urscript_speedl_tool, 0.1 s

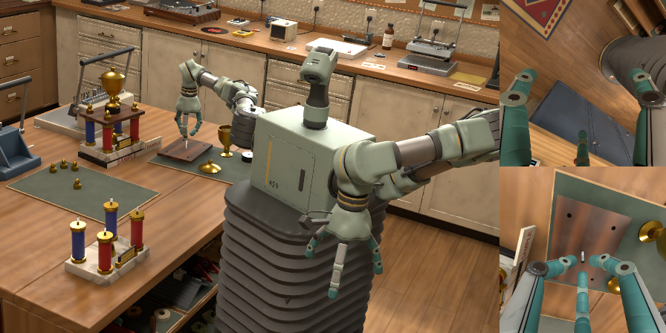R -153 924 2295, 0 100 0, 80 0 -60, 22, tips 0 -19 147, 16 10 147, -17 9 147. L 248 717 1110, 0 100 0, -69 0 73, 142, tips 0 82 147, 71 -41 147, -71 -41 147. Base. Camera 1019, 4 41 91, 100 -9 0

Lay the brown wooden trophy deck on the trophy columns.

speedl(in_tool([-0.014, 0.006, 0.059, 0.00, 0.00, 0.00]), a=5) # right
rq_move(215) # right
set_thumb([0.000, 0.000, 0.000]) # right
set_index([0.000, 0.000, 0.000]) # right
set_middle([0.000, 0.000, 0.000]) # right
speedl(in_tool([0.000, 0.000, 0.000, 0.00, 0.00, 0.00]), a=5) # left
rq_move(0) # left
set_thumb([0.000, 0.000, 0.000]) # left
set_index([0.000, 0.000, 0.000]) # left
set_middle([0.000, 0.000, 0.000]) # left
set_base([0.000, 0.000, 0.00])
